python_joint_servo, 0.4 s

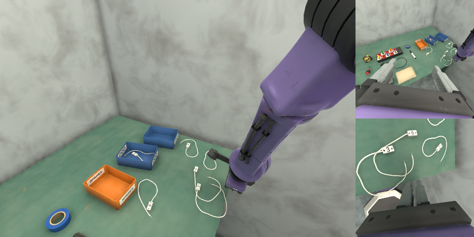R joints 128 -12 -20 138 57 5 150, 264 -419 55, -12 -44 -89, -53 -73 43, 13. L joints 127 51 71 121 101 34 -15, 488 5 402, 40 -75 -52, -92 -36 -19, 94. Torso joints 778. Camera 516 -59 540, -16 -85 -51, -98 18 0
right.servo_j([2.227, -0.206, -0.355, 2.411, 1.001, 0.083, 2.615])
right.gripper.move(0.013)
left.servo_j([2.215, 0.893, 1.234, 2.105, 1.754, 0.591, -0.267])
left.gripper.move(0.094)
torso.move(0.778)

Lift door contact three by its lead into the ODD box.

right.servo_j([2.271, 0.058, -0.418, 2.325, 0.875, 0.061, 2.516])
left.servo_j([2.217, 0.887, 1.234, 2.103, 1.752, 0.590, -0.261])
